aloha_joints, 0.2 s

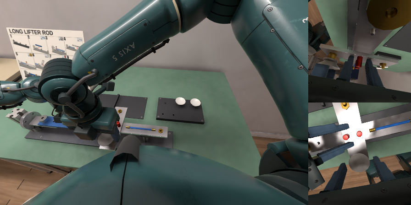R joints 116 -7 -106 105 -67 66 119, 278 105 149, 0 0 -100, -28 -96 0, 62. L joints 108 56 -126 119 -42 42 104, 344 105 119, -19 -69 -70, 96 -27 0, 28. Torso joints 423. Base. Head -10 50. Camera 104 -14 486, 63 -11 -77, -17 -98 0
[1.881, 0.981, -2.205, 2.079, -0.736, 0.740, 1.809, 0.25, 2.032, -0.125, -1.846, 1.824, -1.172, 1.156, 2.085, 0.56, 0.423, 0.000, 0.000, 0.000, -0.173, 0.873]

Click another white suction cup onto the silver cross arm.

[1.872, 0.968, -2.219, 2.076, -0.754, 0.728, 1.813, 0.25, 2.051, -0.056, -1.831, 1.849, -1.151, 1.187, 2.042, 0.56, 0.422, 0.000, 0.000, 0.000, -0.174, 0.872]
